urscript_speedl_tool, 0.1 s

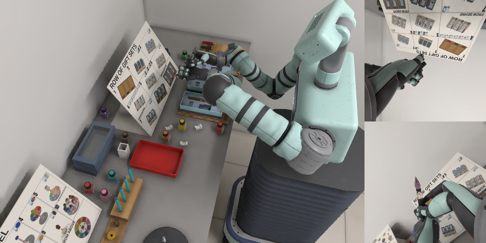R 24 850 927, -68 -10 -72, -73 5 68, 2, tips 13 30 104, 13 51 105, 5 38 52. L -20 848 886, -82 -48 -33, 50 -28 -82, 0, tips 45 -84 65, 19 -42 54, 4 -42 55. Base. Camera 1142, 0 79 61, 100 0 0

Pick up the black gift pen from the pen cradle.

speedl(in_tool([0.000, 0.000, 0.000, 0.00, 0.00, 0.00]), a=5) # right
rq_move(255) # right
set_thumb([0.000, 0.000, 0.000]) # right
set_index([0.000, 0.000, 0.000]) # right
set_middle([0.000, 0.000, 0.000]) # right
speedl(in_tool([0.001, -0.006, 0.009, 0.00, 0.00, 0.00]), a=5) # left
rq_move(255) # left
set_thumb([0.000, 0.000, 0.000]) # left
set_index([0.000, -0.009, -0.009]) # left
set_middle([0.000, 0.003, -0.012]) # left
set_base([0.000, 0.000, 0.00])
